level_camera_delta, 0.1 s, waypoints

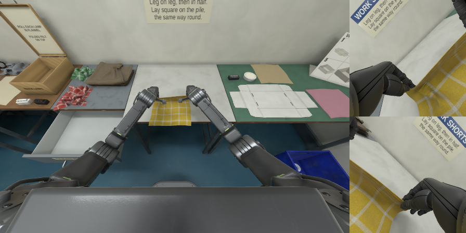R 85 542 522, -2 95 30, -6 -30 95, 0, tips 14 36 106, 20 44 106, 4 41 106, -11 38 103, -23 40 92. L -112 542 513, 1 95 30, -4 30 -95, 0, tips 8 -46 101, 19 -40 105, 3 -65 105, -10 -67 102, -23 -69 92. Base. Head 0 56. Camera 1389, 0 83 56, 100 0 0

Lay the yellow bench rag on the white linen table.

R499504475516500501500t501520492i497487495m501495497r500500500 L501504475516500499501t506493497i498507497m500500500r500500500l500501500 B501500500 E499500
